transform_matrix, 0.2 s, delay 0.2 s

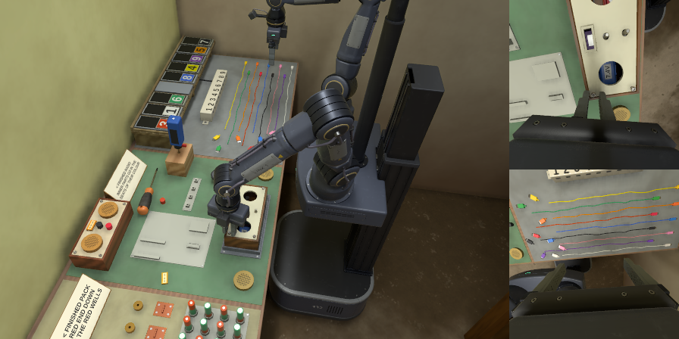R 323 -306 1092, 0 0 -100, 0 -100 0, 110. L 350 404 908, 0 0 -100, -97 23 0, 18. Base. Camera 177 1069 1890, 10 -68 -72, -99 -17 2
right matrix: 1.000 0.000 -0.002 0.323 0.000 -1.000 0.000 -0.306 -0.002 0.000 -1.000 1.092; gripper: 0.110
left matrix: -0.234 -0.972 -0.002 0.350 -0.972 0.234 -0.002 0.404 0.002 0.001 -1.000 0.908; gripper: 0.018
base: 0.000 0.000 0.000

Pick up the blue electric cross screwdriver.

right matrix: 1.000 0.000 -0.003 0.323 0.000 -1.000 0.001 -0.306 -0.003 -0.001 -1.000 1.092
left matrix: -0.235 -0.972 0.000 0.350 -0.972 0.235 -0.001 0.403 0.001 0.000 -1.000 0.916
